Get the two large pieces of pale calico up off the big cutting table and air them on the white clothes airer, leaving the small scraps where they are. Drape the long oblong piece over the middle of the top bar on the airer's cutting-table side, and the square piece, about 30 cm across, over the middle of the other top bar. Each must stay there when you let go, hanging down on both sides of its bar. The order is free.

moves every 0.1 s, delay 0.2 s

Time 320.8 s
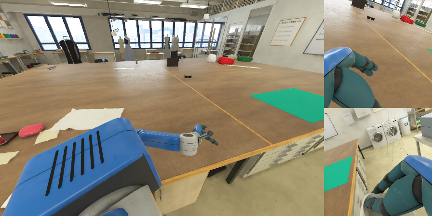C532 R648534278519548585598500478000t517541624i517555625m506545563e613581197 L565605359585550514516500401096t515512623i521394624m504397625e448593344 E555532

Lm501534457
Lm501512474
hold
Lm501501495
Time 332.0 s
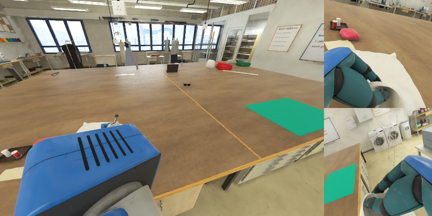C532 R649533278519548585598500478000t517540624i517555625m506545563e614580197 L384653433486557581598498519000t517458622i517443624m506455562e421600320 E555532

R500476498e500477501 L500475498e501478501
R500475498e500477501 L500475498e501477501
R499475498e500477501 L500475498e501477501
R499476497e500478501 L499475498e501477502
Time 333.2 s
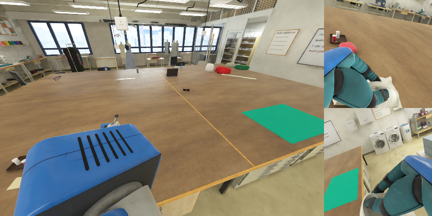C532 R649533278519548585598500478000t517540624i517555625m506545563e614580197 L384653433486557581598498519000t517458622i517443624m506455562e421600320 E555532

R500481498e499481499 L500480498e504479503
R500485498e498485499 L500484498e504482503
R500489498e499489500 L500488498e503488503
R500494498 L500493498
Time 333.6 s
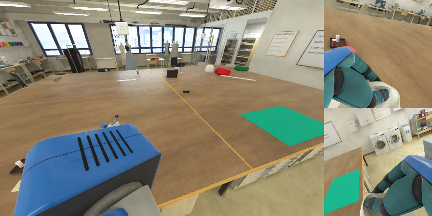C532 R649534278519548585598500478000t517540624i517555625m506545563e614581197 L384653433486557581598498519000t517458622i517443624m506455562e422601320 E555532

hold
hold
hold
hold
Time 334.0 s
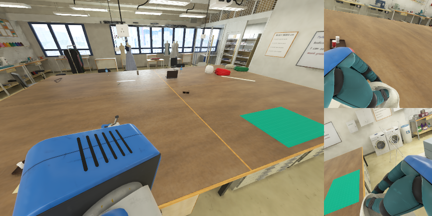C532 R649535278519548585598500478000t517540624i517555625m506545563e614582197 L384655433486557581598498519000t517458622i517443624m506455562e423601320 E555532

hold
hold
hold
hold
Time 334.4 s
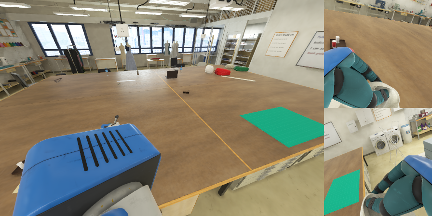C532 R649534278519548585598500478000t517540624i517555625m506545563e614582197 L384654433486557581598498519000t517458622i517443624m506455562e422601320 E555532

L502486499501502500500
L504473500501505500500e490499489
L506457502502508501500
R499498496 L507447502503510501500t500491497i502513496
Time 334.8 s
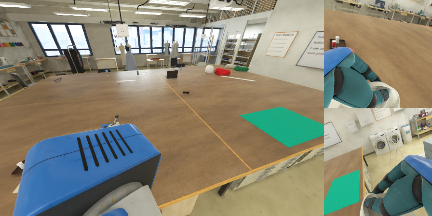C532 R649534278519548585598500478000t517540624i517555625m506545563e614582196 L384653433486557581598498518000t517458622i517443624m506455562e421600319 E555532

L509441503504512500500t500492497i502511496
L509440503504512500500t500491496i502513495e474476488
L509440504504512500500t500491497i502512496e476472491
L510442504504512500500i501511496e479471493
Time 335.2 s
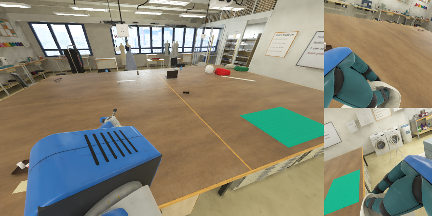C532 R649534278519548585598500478000t517540624i517555625m506545563e614582196 L387634435497554584600499505000t517458622i517444624m506455562e413596313 E555532

L512444504504512500500e482472495
L515447504504512501500t500489496i502513495e485474497
L522454505503512500500t500490496i502512495
L530462506503511500500t500489496i502514495
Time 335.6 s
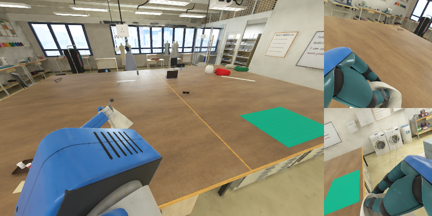C532 R649535278519548585598500478000t517540624i517555625m506545563e614582197 L392611437511550586599499488000t517459623i516444624m506455562e404585310 E555532

L539472506502510500500
L547480507501509500500t500490497i502512496e503492512
L552487508501508499500i502512495e506494515
L555489508501508499500t500489496i502513495e509497517
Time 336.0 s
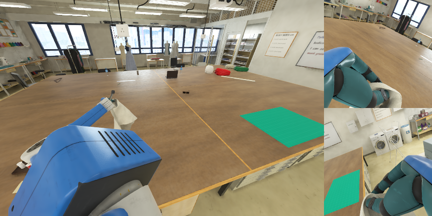C532 R649534278519548585598500478000t517540624i517555625m506545563e614582197 L405595440524547585596500473000t517459623i516444625m506455563e402578310 E555532

L556490508501509500500e511499518
L556490507501509500500e512498520
L556490507501509499500e514498521
L556490507500509499500t501487495i503515494e516497523
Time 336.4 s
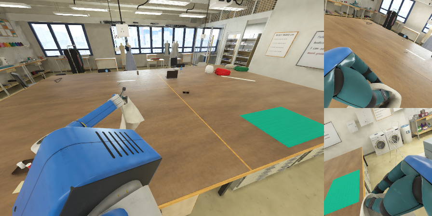C532 R649534278519548585598500478000t517540624i517555625m506545563e614582196 L427591444534546582592500462000t516458623i516444625m506455563e405577317 E555532

L557490507501509500500t500489496i502513495e517495524
L556490507501509500500t500487495i502515494
L555490506501508500500i502515494
L556490505500509499500t501484493i503518492e521495523
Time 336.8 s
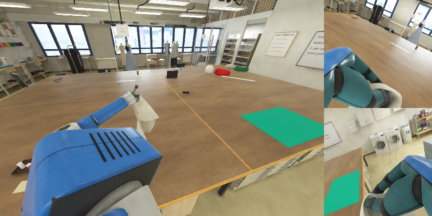C532 R649534278519548585598500478000t517540624i517555625m506545563e614582196 L451588448544545578587500451000t517458623i516444625m506455563e411576326 E555532

L555491501500509499500t501486494i503517493e519494520
L554491496501510499500t501487495i503515494e518495518
L553492489501511500500t501484493i504518492e515497514
L553492484500512500500t501488495i503515494e513496512
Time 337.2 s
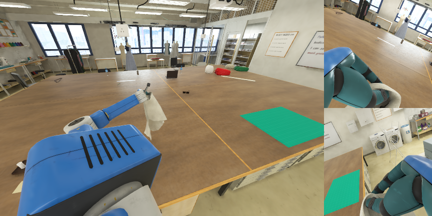C532 R649534278519548585598500478000t517540624i517555625m506545563e613582196 L474585450553544572580500440000t516458623i516444625m506455563e418574334 E555532

L552493480500512500500t500484494i501518492e513498511
L552494478500512500500t499486494i497516493e513499510
L553494478500512500500t500489496i498513495e516501511
L553493478500513500500t500486494i497516493e517501511
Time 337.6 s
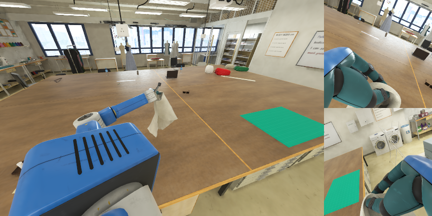C532 R649534278519548585598500478000t517540624i517555625m506545563e613581196 L496583446564544563570500429000t517458623i521444625m506455563e424573339 E555532

L553494478500513499500t502488495i501515494e517500511
L553494477500513499500t503486495i502517493e520500512
L552494477500512500500t503487495i502515494e523501513
L552493478500512500500t503484494i502518492
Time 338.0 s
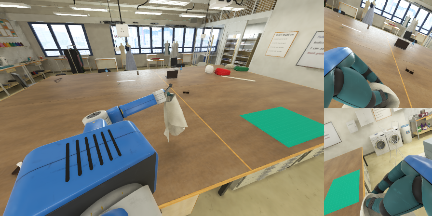C532 R648534278519548585598500478000t517540624i517555625m506545563e613582196 L519582437574544551557500418000t513458623i516444625m506455563e430573344 E555532

L552494478500512500500t504481492i504521490
L552493478500512500500t505478490i505524488
L552493476500513500500t505475488i505527486e530504511
L550491474500513499500t506473486i506530484e529502510
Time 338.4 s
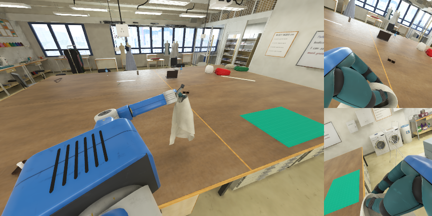C532 R648534278519548585598500478000t517540624i517555625m506545563e613581197 L541580429581544538542500409000t513458623i516444625m506455562e440574349 E555532

L545489470500512499500e526501508
L541485466500512500500t505473486e524500507
L536481462500512500500e520498506
L533479458500512500500t505475488i505527486e520496506
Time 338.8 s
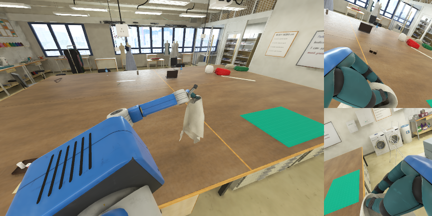C532 R648534278519548585598500478000t517540624i517555625m506545563e613581196 L562578418587544524526500403000t514457623i517445625m506455563e451576352 E555532

L531477455500511499500t504481492i504521490e518496505
L530476454500511500500t503489496i502514495m500499499
L529476454500512500500
L529476455500512500500
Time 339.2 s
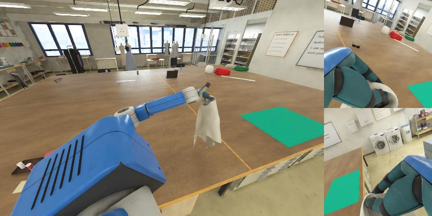C532 R648534278519548585598500478000t517540624i517555625m506545563e613581197 L576570402589544509510500401000t513457623i516445625m506455563e458575355 E555532

L530476454500511500500m500501501e526496504
L530476454500511500500e529493504
L530476454500512500500e530493503
L529476455500512500500t504486495i503516493e532493502
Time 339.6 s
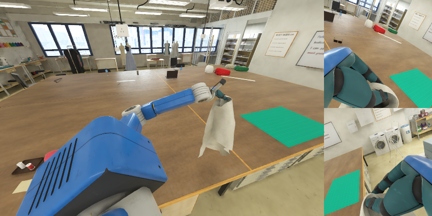C532 R648534278519548585598500478000t517540624i517555625m506545563e613582197 L589561384590544495495500400000t513458623i516444625m506454562e467573357 E555532

L526475454500512499500t503488496i502515494e530492501
L522474453500511499500
L517473451500509500500
L511472450500507500500
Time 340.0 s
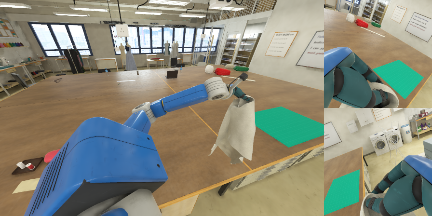C532 R648534278519548585598500478000t517540624i517555625m506545563e613581197 L601552365588544481478500402000t513458623i516445625m506455562e479570358 E555532

L505470449500506500500
L501469449500505500500i503515494
L499469449500505500500e525482497
L498470450500505500500
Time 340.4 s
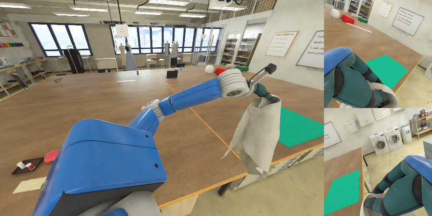C532 R648535278519548585598500478000t517540624i517555625m506545563e613581197 L606542345585544471468500405000t513458623i516444625m506455562e490566357 E555532

L498472454500505500500
L498475459500504500500
L499481468500504500500
L499486478
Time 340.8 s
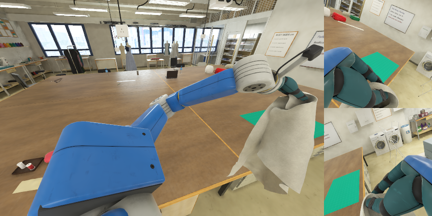C532 R648535278519548585598500478000t517540624i517555625m506545563e613582197 L606530326583544466462500408000t514458623i517444625m506455562e501559356 E555532

L498492489
hold
hold
hold
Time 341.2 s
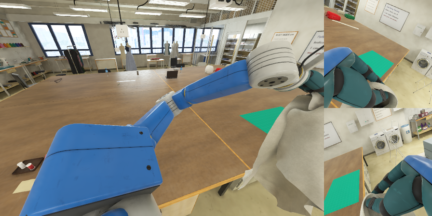C532 R648535278519548585598500478000t517540624i517555625m506545563e612582197 L606525316582544463459500409000t514458623i517444625m506455562e507555354 E555532

hold
hold
L497498500
hold
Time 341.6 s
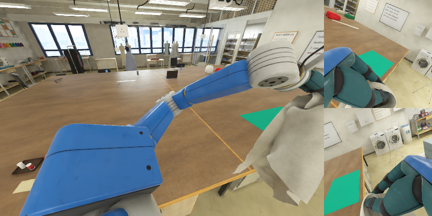C532 R648535278519548585598500478000t517540624i517555625m506545563e613582197 L606525316582544463459500409000t514458623i517444625m506455562e507555354 E555532

hold
L498499499
hold
hold
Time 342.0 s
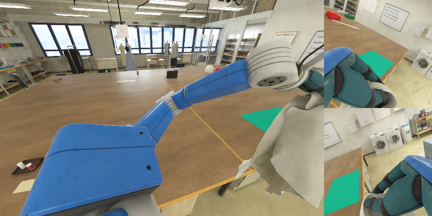C532 R648535278519548585598500478000t517540624i517555625m506545563e613582197 L606525316582544463459500409000t514458623i517444625m506455562e506555354 E555532

hold
hold
hold
E498500
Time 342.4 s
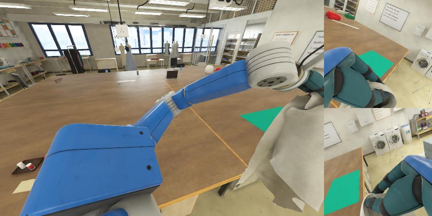C532 R648535278519548585598500478000t517540624i517555625m506545563e613582197 L606525316582544463459500409000t514458623i517444625m506455562e506555354 E555532

E483500
E455500
E420500
E388500
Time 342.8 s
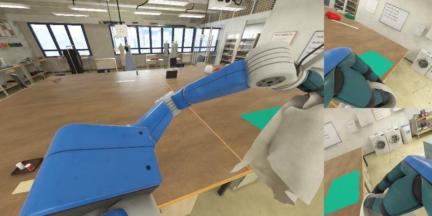C532 R647535280518548586598500479000t517540624i517555625m506545563e613582198 L605525318582544464460500408000t514458623i517444625m506455562e505555354 E554532

E366500
E360500
E368500
E391500
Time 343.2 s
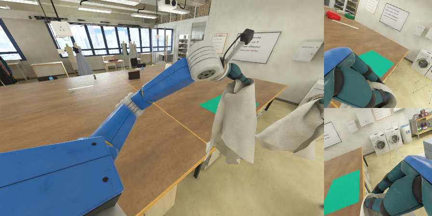C532 R617535333484548586598500519000t517540624i517555625m506545563e617582244 L563525351590544498498500400000t514458623i517444625m506455562e457555346 E532532

L499498498500500499500 E425500
hold
hold
hold
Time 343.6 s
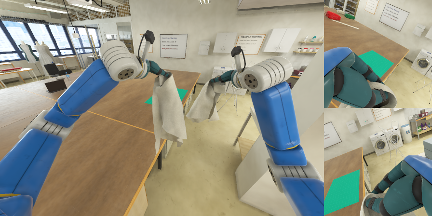C532 R554535376445548568578500563000t517540624i517555625m506545563e596582298 L498525366580544541546500411000t514458623i517444625m506455562e407555312 E503532

hold
hold
hold
hold
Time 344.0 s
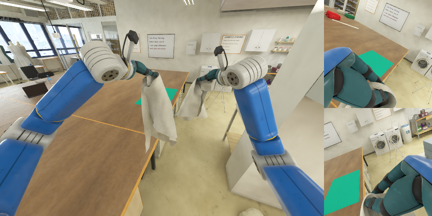C532 R545535379441548564574500567000t517540624i517555625m506545563e592582303 L490525366577544546551500414000t514458623i517444625m506455562e402555306 E500532

hold
hold
hold
hold
